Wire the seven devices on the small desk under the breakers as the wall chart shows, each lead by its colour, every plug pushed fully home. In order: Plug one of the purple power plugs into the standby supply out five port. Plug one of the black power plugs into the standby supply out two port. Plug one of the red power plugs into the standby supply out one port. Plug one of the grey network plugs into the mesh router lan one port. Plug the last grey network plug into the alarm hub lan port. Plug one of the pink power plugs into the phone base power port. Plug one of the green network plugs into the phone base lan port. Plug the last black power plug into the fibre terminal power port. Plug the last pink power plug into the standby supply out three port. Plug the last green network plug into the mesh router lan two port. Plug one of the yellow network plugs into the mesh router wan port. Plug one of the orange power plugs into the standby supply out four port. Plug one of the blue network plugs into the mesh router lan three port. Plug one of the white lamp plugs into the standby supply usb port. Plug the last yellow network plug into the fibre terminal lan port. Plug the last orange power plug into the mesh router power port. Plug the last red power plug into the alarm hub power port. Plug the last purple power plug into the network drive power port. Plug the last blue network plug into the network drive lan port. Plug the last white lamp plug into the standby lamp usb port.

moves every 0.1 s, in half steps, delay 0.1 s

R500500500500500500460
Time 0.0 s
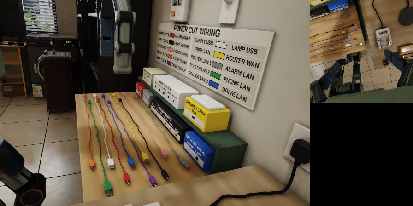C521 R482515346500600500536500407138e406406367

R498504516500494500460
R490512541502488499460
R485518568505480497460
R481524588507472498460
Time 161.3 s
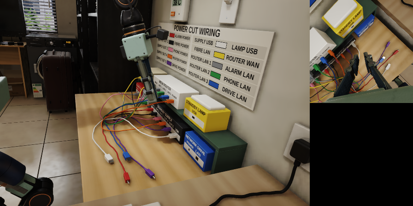C521 R501549402532594495482501402020e407431402

R476500418500538500500
R476500416500538500500
R476504418498538501500
R474506418498538501500
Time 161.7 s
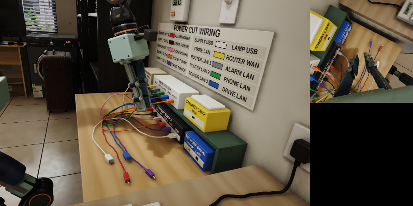C521 R495549383529595486454501411020e405429400

R475516422499538502500
R478534431499538502500
R484556448498540499500
R490574468498540499500
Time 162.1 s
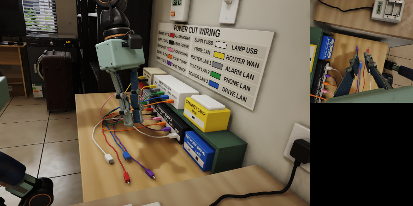C521 R490553367523595478430500428020e408431401

R494578486498538501500e566552552
R497572495500538500500e560554553
R498560499500534500500e549548541
R500546500500528500500
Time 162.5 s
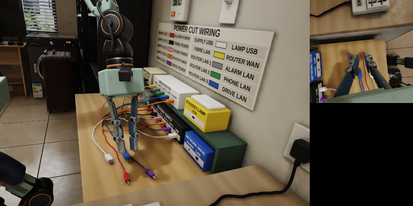C521 R488568362516595472414499449020e422441411

R500528500500518500500
R500512500
R499502502501502498500
hold
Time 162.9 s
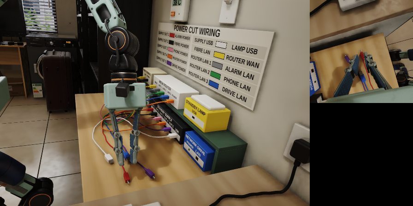C521 R488576362510595469406499466020e428447415

hold
R500512500
R499528502
R499536502
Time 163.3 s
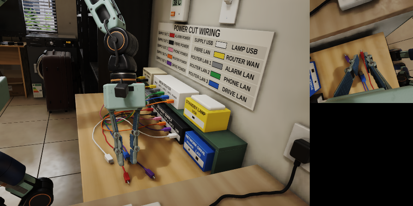C521 R488577362511595469406500466020e428448415

R500536500
R500528500
R500518500
R500508500
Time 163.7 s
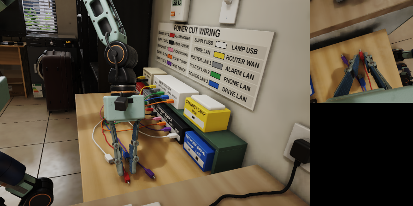C521 R488585362511595469406500466020e433452416

hold
hold
R500500500500500500480
hold
hold
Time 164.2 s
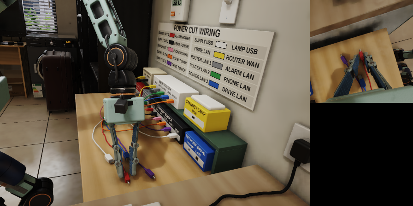C521 R488586362511595469406500466020e433452415

hold
hold
hold
hold
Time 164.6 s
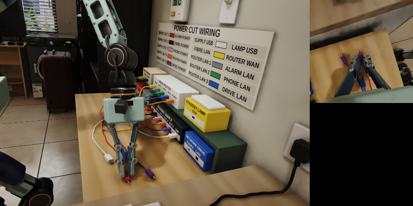C521 R488586362511595469406500466011e433452415

hold
R500472500
R500442500500498500500
R500416500500490500500
R502402501500482500500
